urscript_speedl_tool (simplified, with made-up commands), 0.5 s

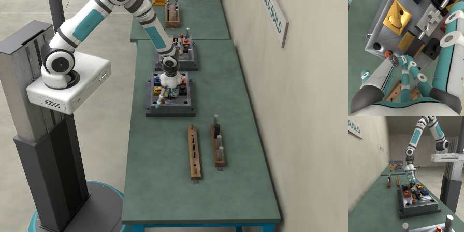R -4 1197 1612, 0 97 26, 96 8 -28, 0, tips 0 -5 147, 108 -35 134, 5 4 150, -6 5 147, -104 -34 137. Base. Camera 2164, 1 64 77, 100 -1 0

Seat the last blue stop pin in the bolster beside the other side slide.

speedl(in_tool([-0.009, -0.001, 0.027, 0.00, 0.00, 0.00]), a=5)
rq_move(254)
set_thumb([0.000, 0.000, 0.000])
set_index([0.000, -0.001, -0.002])
set_middle([0.000, 0.000, 0.000])
set_ring([0.000, 0.000, 0.000])
set_little([0.000, 0.000, 0.000])
set_base([0.000, 0.000, 0.000])
